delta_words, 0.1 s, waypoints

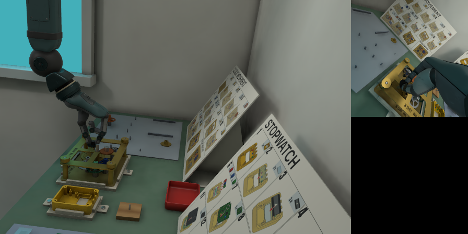R -191 357 759, 0 100 0, 100 0 3, 0, tips 15 35 124, 16 57 125, 7 44 67. Base. Camera 1230, 3 33 94, 100 -10 0

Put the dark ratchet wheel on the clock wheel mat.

R up 20 close 1t501508498i501494498m500500497 B500500500
